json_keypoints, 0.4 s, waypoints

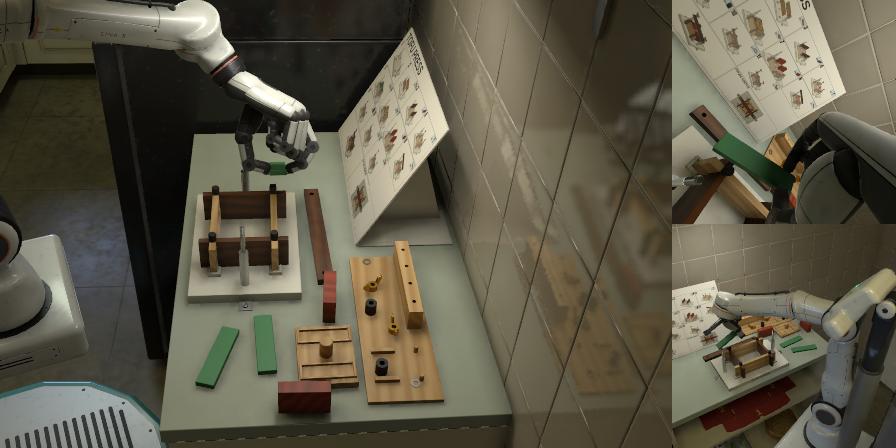R 573 -70 155, -14 -41 -90, 94 -33 1, 12, tips 24 43 154, 25 89 156, 9 64 89, -15 61 79, -31 60 72. Base. Camera 176 -1131 950, 34 70 -62, 91 -41 3
{"arm": {"points": [589.5, -20.5, 263.5, 558.0, -64.8, 155.3, 588.4, -75.6, 155.7], "thumb": [24.3, 42.8, 154.4], "index": [24.8, 89.0, 156.0], "middle": [8.9, 63.9, 89.3], "ring": [-14.6, 60.8, 79.5], "little": [-31.5, 59.7, 72.1]}, "base": [0.0, 0.0, 0.000]}

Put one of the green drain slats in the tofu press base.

{"arm": {"points": [507.8, -31.2, 264.3, 475.9, -90.7, 164.6, 494.7, -97.5, 164.7], "thumb": [26.2, 61.4, 146.5], "index": [27.8, 71.9, 147.9], "ring": [-14.9, 61.2, 79.1], "little": [-30.9, 59.7, 72.3]}}
